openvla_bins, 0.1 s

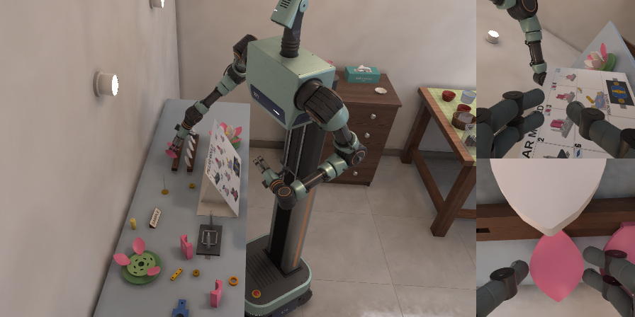R -349 -74 2164, -53 64 55, -3 64 -77, 50, tips 0 -34 145, 12 34 147, -12 33 147. L 92 23 1698, -39 -54 75, 42 62 66, 20, tips 0 19 145, 12 -18 147, -12 -18 146. Base. Camera 2192, 5 -77 -64

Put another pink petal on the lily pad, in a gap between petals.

128 128 128 128 128 128 96 128 130 128 128 126 128 128 126 127 128 128 128 128 128 128 40 128 128 128 128 128 128 128 128 128 128 128 128
